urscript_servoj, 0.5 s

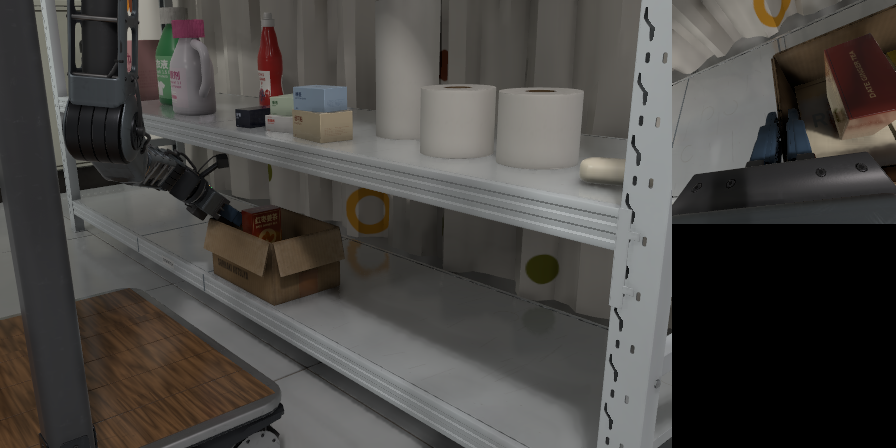R joints -16 -11 -34 84 -57 -45 -94, 633 301 231, 78 12 -62, -1 -98 -20, 13. Torso joints 23. Camera -89 -991 631, 59 76 -28, 78 -62 -2
servoj([-0.2869, -0.1903, -0.5996, 1.4640, -0.9898, -0.7796, -1.6438])
rq_move(219)
set_torso([0.023])

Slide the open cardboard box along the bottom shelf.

servoj([-0.2896, -0.3363, -0.3418, 1.5962, -0.8686, -0.5656, -1.8859])
rq_move(254)
